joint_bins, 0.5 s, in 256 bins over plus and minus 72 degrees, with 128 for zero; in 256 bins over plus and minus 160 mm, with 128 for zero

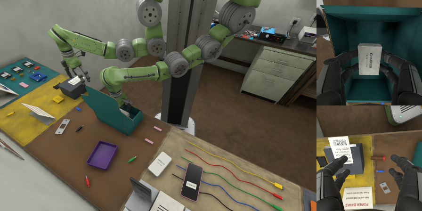R joints 69 -11 82 45 113 156 -24, 231 -600 141, 0 0 -100, 38 92 0, 97, tips 18 -56 147, 18 56 147, -18 56 147, -18 -56 147. L joints -59 41 19 39 138 122 -3, 384 -301 56, 0 0 -100, 94 -34 0, 42, tips 18 30 146, 18 -29 146, -18 -29 146, -18 29 146. Torso joints 745. Base. Camera 874 -18 712, -66 -11 -74, -17 98 2

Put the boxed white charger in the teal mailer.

128 128 128 128 128 128 128 199 128 123 127 128 135 126 128 135 126 128 121 126 128 131 120 126 134 116 134 56 128 128 128 128 128 128 128 128 128 128 128 128 128 128 128 128
